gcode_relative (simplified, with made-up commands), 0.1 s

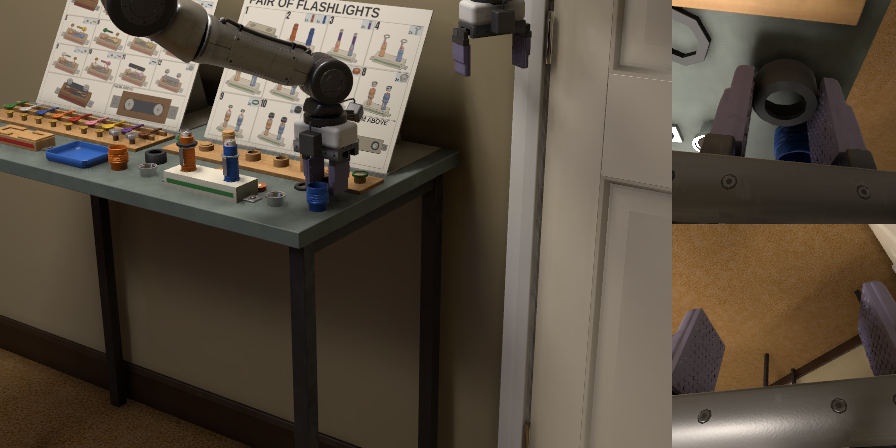R 103 -250 207, 0 -3 -100, 4 -100 3, 94. L 120 30 29, 0 0 -100, -85 -53 0, 39. Base. Camera -1505 541 609, 89 -29 -36, -31 -95 -1

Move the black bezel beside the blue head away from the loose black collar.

T2 G91 G1 X0.1 Y-0.1 Z-1.5 A0.0 B0.0 C0.0 S0.3
